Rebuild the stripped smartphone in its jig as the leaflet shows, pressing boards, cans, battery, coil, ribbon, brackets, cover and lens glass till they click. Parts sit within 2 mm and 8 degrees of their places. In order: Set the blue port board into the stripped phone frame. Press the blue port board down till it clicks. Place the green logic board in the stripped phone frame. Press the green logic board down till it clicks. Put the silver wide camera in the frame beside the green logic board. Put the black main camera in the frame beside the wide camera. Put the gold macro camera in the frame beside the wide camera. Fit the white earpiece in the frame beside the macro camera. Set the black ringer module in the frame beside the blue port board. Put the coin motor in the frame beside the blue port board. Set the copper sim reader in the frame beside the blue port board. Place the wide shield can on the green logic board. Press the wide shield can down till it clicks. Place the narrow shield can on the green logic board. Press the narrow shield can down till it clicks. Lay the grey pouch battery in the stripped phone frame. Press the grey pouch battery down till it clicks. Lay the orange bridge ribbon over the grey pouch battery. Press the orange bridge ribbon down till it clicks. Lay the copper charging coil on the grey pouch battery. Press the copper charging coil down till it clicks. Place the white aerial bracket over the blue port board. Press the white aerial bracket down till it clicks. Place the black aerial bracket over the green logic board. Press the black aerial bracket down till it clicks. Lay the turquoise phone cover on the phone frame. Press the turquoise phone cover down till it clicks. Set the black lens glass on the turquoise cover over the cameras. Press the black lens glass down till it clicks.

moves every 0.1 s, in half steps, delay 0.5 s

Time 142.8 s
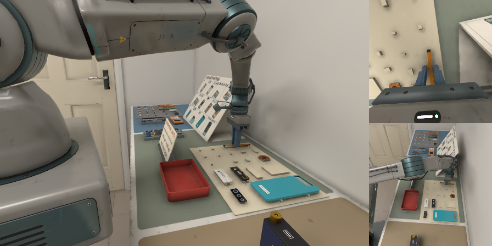C517 R552580430499600499485500599018e521481358

R500490500
R500494500
hold
hold
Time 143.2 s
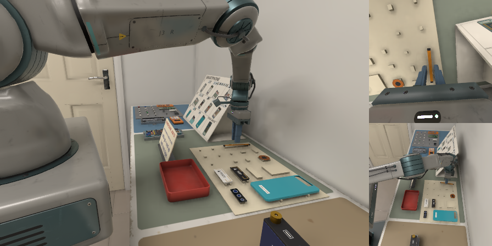C517 R552574430499600499485500599018e521477357

hold
hold
hold
hold
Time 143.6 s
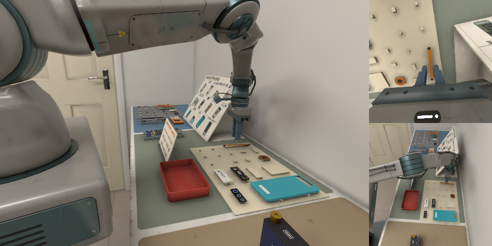C517 R552572430499600499485501599018e521476356

R506520502500500500497
R512538501
R510540501
R504526501
R500514500
R500510500
hold
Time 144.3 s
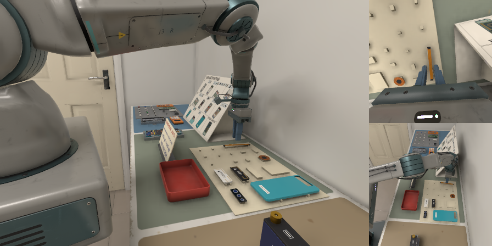C517 R553574430499600499485501599015e521477357

hold
R500498500500500500497
hold
R500500500500500500497
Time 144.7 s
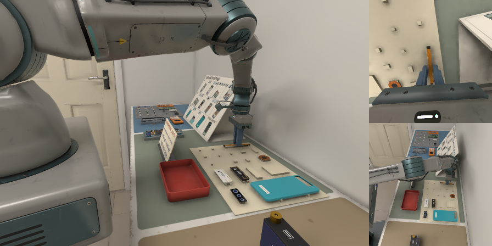C517 R554580430499600499485500599015e521482358

hold
R500500500500500500497
hold
hold
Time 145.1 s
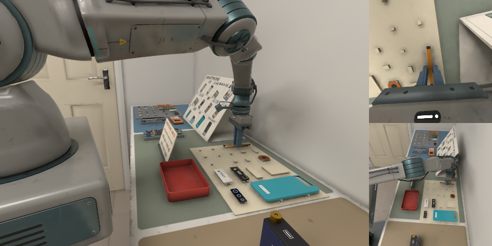C517 R554580430499600499485501599012e521483359

R498500499500500500508
hold
hold
hold
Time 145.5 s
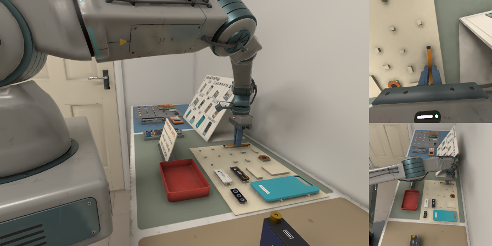C517 R554580430499600499485501599008e521483359

hold
hold
R500490500
R500472500
R500462500
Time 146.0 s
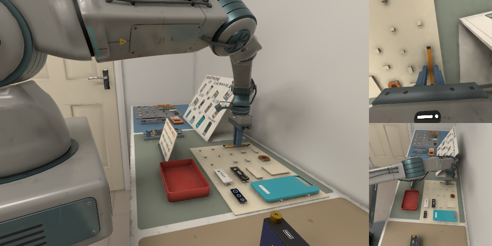C517 R554580430499600499485501599016e521483359

R500466500
R502478501
R502486501
hold
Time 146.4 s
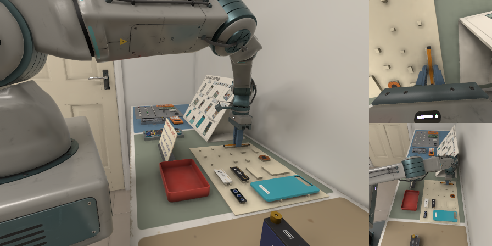C517 R554579430499600499485501599016e521481358

hold
hold
hold
hold
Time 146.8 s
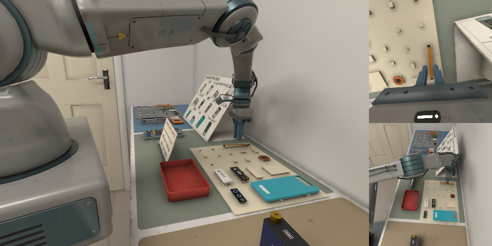C517 R554573430499600499485501599016e521478358

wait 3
R498518499
R498536499
R498538501
R500526500
R498516499
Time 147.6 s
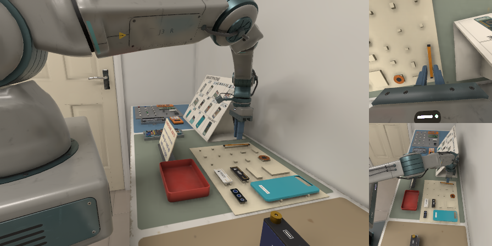C517 R554572430499600499485501599016e521477358

R500508500
R500504500
hold
R500500500500500500497
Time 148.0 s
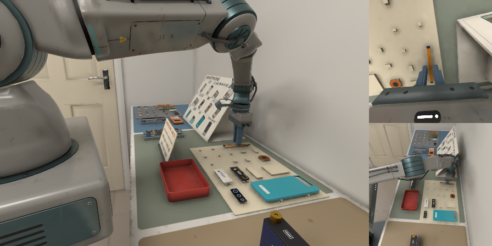C517 R554579430499600499485501599016e521481359

hold
R500500500500500500497
hold
R500500500500500500497
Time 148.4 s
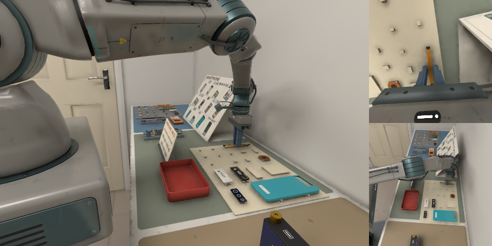C517 R554580430499600499485501599016e521482359

hold
hold
hold
R496470499
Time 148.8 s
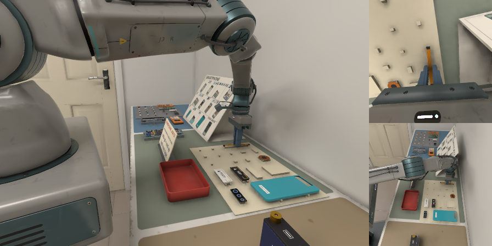C517 R554580430499600499485501599010e521482359

R490440497e501458482
R467418491500498500500e500434471
R442418486500496500500
R425418486
R419422486500496500500
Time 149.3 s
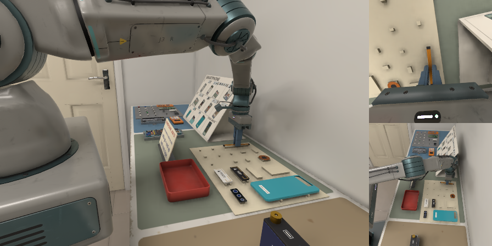C517 R554580430499600499485501599008e521481359

R413428491500496500500
R406438502
R400452517500498500500
R397468530500496500500
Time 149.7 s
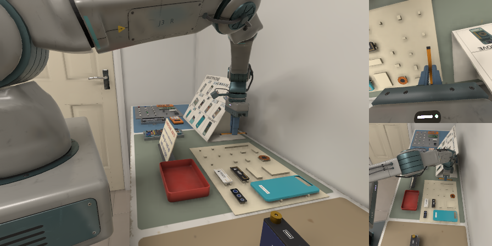C517 R545563428499600500484500599008e519464352

R399486543498494501500
R400500554e471504554
R403510561498496501500e471514563
R405514561498496499500e466518565
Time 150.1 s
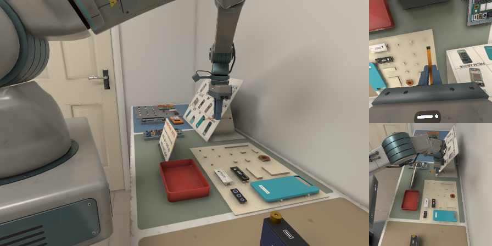C517 R527549427500600500482500598008e513449351

R405516559498496499500
R408522558498494501500
R415538556
R425560548498498499500
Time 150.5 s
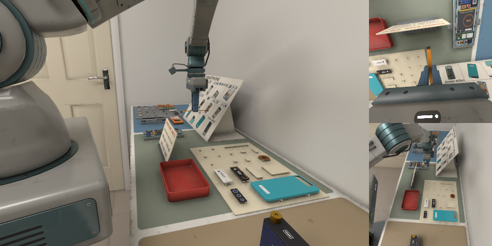C517 R505547437500600499479501598008e506448361

R443580536
R462590525
R482580512
R493558502
